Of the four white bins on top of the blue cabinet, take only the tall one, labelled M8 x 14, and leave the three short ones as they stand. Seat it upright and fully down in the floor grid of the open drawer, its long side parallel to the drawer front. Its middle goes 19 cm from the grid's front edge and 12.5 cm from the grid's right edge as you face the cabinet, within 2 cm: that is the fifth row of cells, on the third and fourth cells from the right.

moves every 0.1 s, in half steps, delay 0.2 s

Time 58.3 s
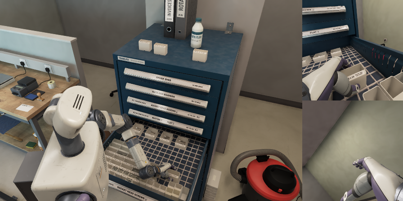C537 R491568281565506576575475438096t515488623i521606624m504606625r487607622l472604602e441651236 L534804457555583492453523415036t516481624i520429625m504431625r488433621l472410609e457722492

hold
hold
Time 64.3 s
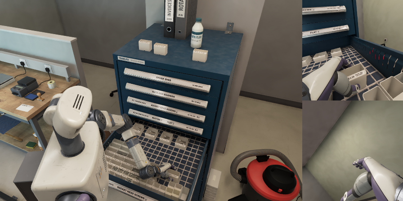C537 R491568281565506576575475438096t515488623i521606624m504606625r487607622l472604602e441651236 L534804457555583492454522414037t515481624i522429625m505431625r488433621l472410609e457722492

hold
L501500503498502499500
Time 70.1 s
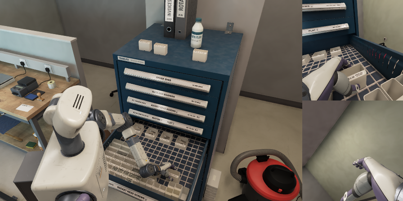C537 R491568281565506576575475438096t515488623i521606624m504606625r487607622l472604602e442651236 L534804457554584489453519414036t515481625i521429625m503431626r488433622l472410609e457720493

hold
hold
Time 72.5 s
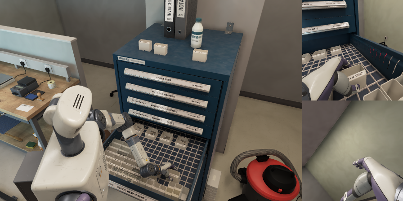C537 R491568281565506576575475438096t515488623i521606624m504606625r487607622l472604602e442651236 L534804457552584488454516413036t515481625i521429625m503431626r488432622l472410609e457720493

hold
hold
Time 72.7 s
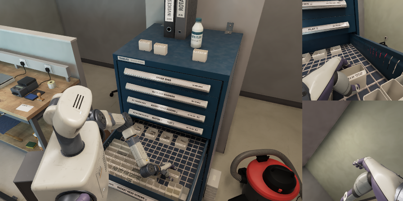C537 R491568281565506576575475438096t515488623i521606624m504606625r487607622l472604602e442651236 L535805457553584488454516413036t515481625i521429625m503431626r488432622l472410609e457720493

hold
hold
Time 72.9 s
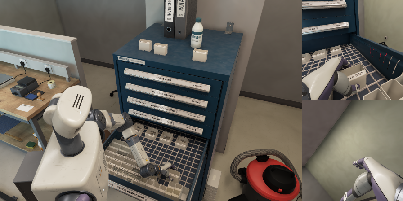C537 R491568281565506576575475438096t515488623i521606624m504606625r487607622l472604602e442651236 L534805457553584488454516413036t515481625i521429625m503431626r488432622l472410609e457720493

hold
hold
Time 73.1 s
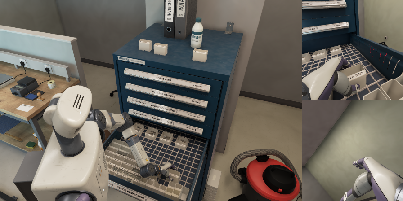C537 R491568281565506576575475438096t515488623i521606624m504606625r487607622l472604602e442651236 L535805457552584488454516413036t515481625i521429625m503431626r488432622l472410609e457720493

hold
Lm501505498
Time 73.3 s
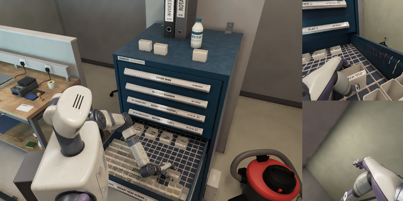C537 R491568281565506576575475438096t515488623i521606624m504606625r487607622l472604602e442651236 L535805457552584488454516413036t515481625i521429625m503431626r488432622l472410609e457720493

hold
hold
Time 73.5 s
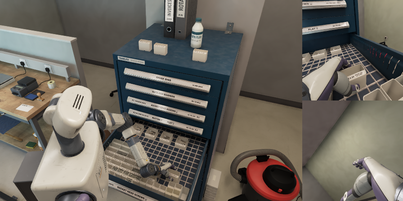C537 R491568281565506576575475438096t515488623i521606624m504606625r487607622l472604602e442651236 L535805457552584488454516413036t515481625i521429625m504431626r488432622l472410609e457720493

hold
hold
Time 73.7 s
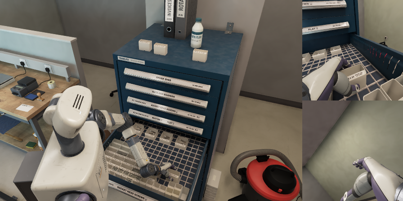C537 R491568281565506576575475438096t515488623i521606624m504606625r487607622l472604602e442651236 L534805457552584488454516413036t515481625i521429625m504430625r488432622l472410609e457720493

hold
hold
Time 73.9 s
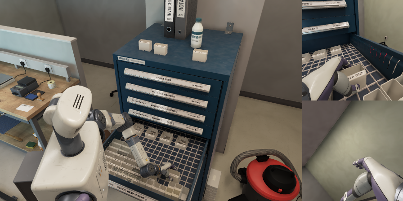C537 R491568281565506576575475438096t515488623i521606624m504606625r487607622l472604602e442651236 L534805457552584488454516413036t515481625i521429625m504430625r488432622l472410609e457720493

hold
hold
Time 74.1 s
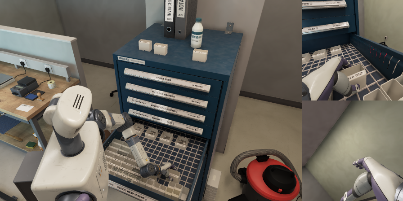C537 R491568281565506576575475438096t515488623i521606624m504606625r487607622l472604602e442651236 L534805457552584488454516413036t515481625i521429625m504430625r488432622l472410609e457720493

hold
hold
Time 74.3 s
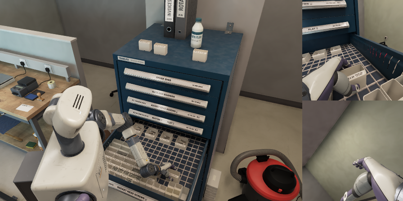C537 R491568281565506576575475438096t515488623i521606624m504606625r487607622l472604602e442651236 L534805457552584488454516413036t515481625i521429625m504430625r488432622l472410609e457720493

hold
hold
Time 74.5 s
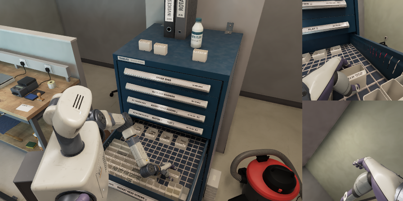C537 R491568281565506576575475438096t515488623i521606624m504606625r487607622l472604602e442651236 L534805457552584488454516413036t515481625i521429625m504430625r488432622l472410609e457720493

hold
hold
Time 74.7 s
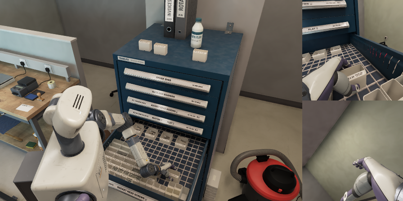C537 R491568281565506576575475438096t515488623i521606624m504606625r487607622l472604602e442651236 L534805457552584488454516413036t515481625i521429625m504430625r488432622l472410609e457720493

hold
hold
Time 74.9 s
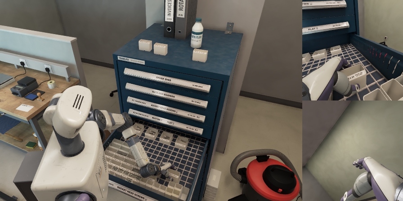C537 R491568281565506576575475438096t515488623i521606624m504606625r487607622l472604602e442651236 L534805457552584488454516413036t515481625i521429625m504430625r488432622l472410609e457720493

hold
L500502500500498500500t500484497i500508498m500505499r499502500
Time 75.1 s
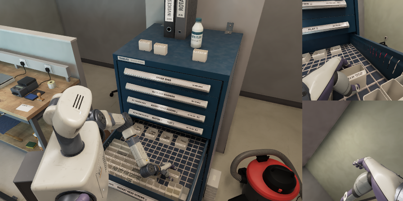C537 R491568281565506576575475438096t515488623i521606624m504606625r487607622l472604602e442651236 L534805457552584488454516413036t515481625i521429625m504430625r488432622l472410609e457720493

Lt500493499i500504499m500502499r500501500
Lt500501500i500499500m500499500r500499500
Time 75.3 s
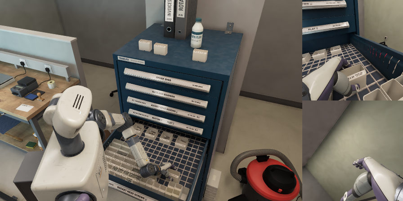C537 R491568281565506576575475438096t515488623i521606624m504606625r487607622l472604602e442651236 L534805457552584488454516413036t515481625i521429625m504430625r488432622l472410609e457720493

Lt500503500i500497500m500497500r501497500l500497499
Lt500505500i500495500m500495500r500495500l500495498
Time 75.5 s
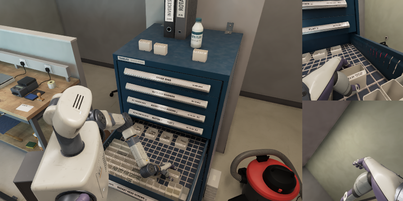C537 R491568281565506576575475438096t515488623i521606624m504606625r487607622l472604602e442651236 L534805457552584488454516412037t515482625i521428625m504430625r487432622l472410609e457720493

Lt500513500i500486500m500484500r500484500l500492496
Lt500510500r500484500l500492496
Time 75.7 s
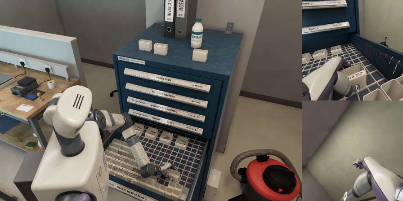C537 R491568281565506576575475438096t515488623i521606624m504606625r487607622l472604602e442651236 L534805457552584488454516412043t515484625i521425625m504427625r488429622l472408608e457720493

Ll500495498
Ll499499500
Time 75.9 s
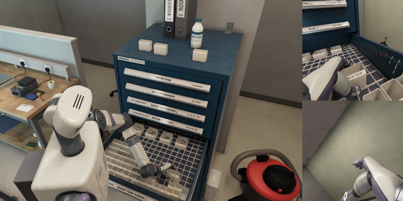C537 R491568281565506576575475438096t515488623i521606624m504606625r487607622l472604602e442651236 L534805457552584488454516412061t515492625i521416625m504416626r488418622l473405607e457720493

Ll499503501
Lt500499500l500506503
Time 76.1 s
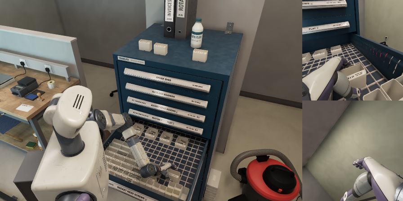C537 R491568281565506576575475438096t515488623i521606624m504606625r487607622l472604602e442651236 L534805457553584488454516412066t515494625i521413625m504413625r488414622l473403606e457720493

L500496500l500506502
L500490500
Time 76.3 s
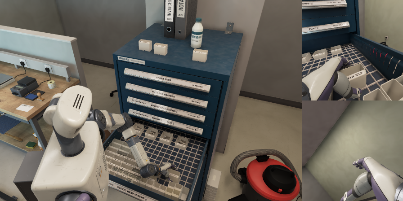C537 R491568281565506576575475438096t515488623i521606624m504606625r487607622l472604602e442651236 L534805457553584488455516412066t515494625i521413625m504413625r488413622l472406607e457720493

L500478500l500502501
L500464500
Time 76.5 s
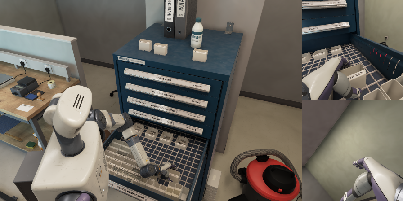C537 R491568281565506576575475438096t515488623i521606624m504606625r487607622l472604602e442651236 L534804457553584488454516412065t515493625i521413625m504413625r488413622l472410609e457720493

L500446500
L500430500
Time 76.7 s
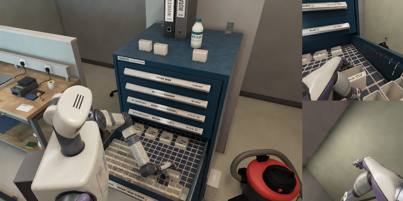C537 R491568281565506576575475438096t515488623i521606624m504606625r487607622l472604602e442651236 L534802457553584488455516412065t515493625i521413625m504413625r488413622l472410609e457719494

L497416501e496458533
L491412499e495454535
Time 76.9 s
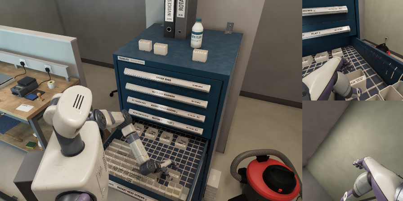C537 R491568281565506576575475438096t515488623i521606624m504606625r487607622l472604602e442651236 L534796457553584488455516412065t515493625i521413625m504413625r488413622l472410609e457717496

L484416500e489456533
L478424498e485464528
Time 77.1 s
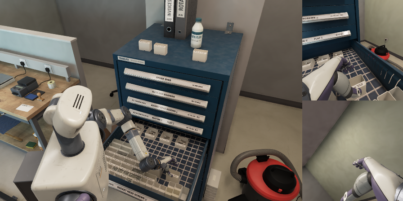C537 R491568281565506576575475438096t515488623i521606624m504606625r487607622l472604602e442651236 L534787457553584488455516412065t515493625i521413625m504413625r488413622l472410609e456713499

L479438499
L484456500
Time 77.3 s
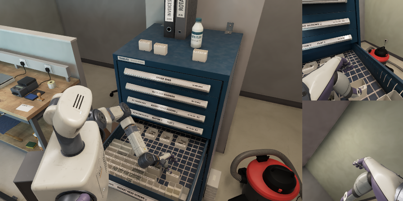C537 R491568281565506576575475438096t515488623i521606624m504606625r487607622l472604602e442651236 L532778457552584488455516412065t515493625i521413625m504413625r488413622l472410609e455709502

L491474499
L496488500
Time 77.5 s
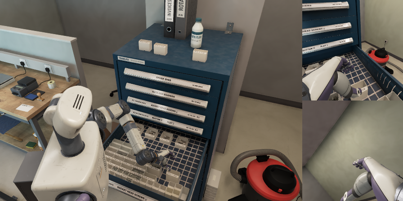C537 R491568281565506576575475438096t515488623i521606624m504606625r487607622l472604602e441651236 L530772457552584488454516412065t515493625i521413625m504413625r488413622l472410609e453705506

hold
hold
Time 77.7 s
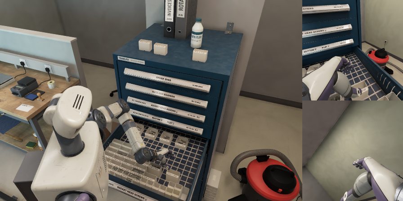C537 R491568281565506576575475438096t515488623i521606624m504606625r487607622l472604602e441651236 L529770457553584488455516412065t515493625i521413625m504413625r488413622l472410609e453704506

L500500500
hold
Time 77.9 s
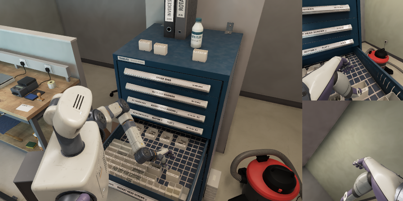C537 R491568281565506576575475438096t515488623i521606624m504606625r487607622l472604602e441651236 L529770457553584488455516412065t515493625i521413625m504413625r488413622l472410609e453704506

hold
hold
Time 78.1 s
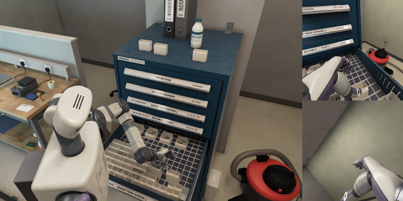C537 R491568281565506576575475438096t515488623i521606624m504606625r487607622l472604602e441651236 L529770457553584488454516412065t515493625i521413625m504413625r488413622l472410609e453704506

hold
hold
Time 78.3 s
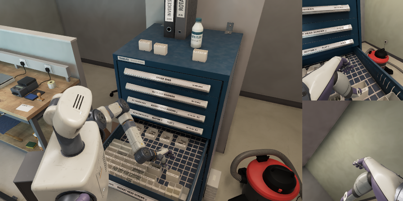C537 R491568281565506576575475438096t515488623i521606624m504606625r487607622l472604602e441651236 L529770457553584488454516412065t515493625i521413625m504413625r488413622l472410609e453704506

hold
hold
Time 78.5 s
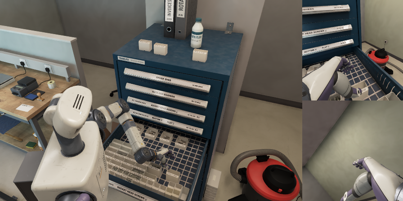C537 R491568281565506576575475438096t515488623i521606624m504606625r487607622l472604602e441651236 L529770457553584488454516412065t515493625i521413625m504413625r488413622l472410609e453704506

done
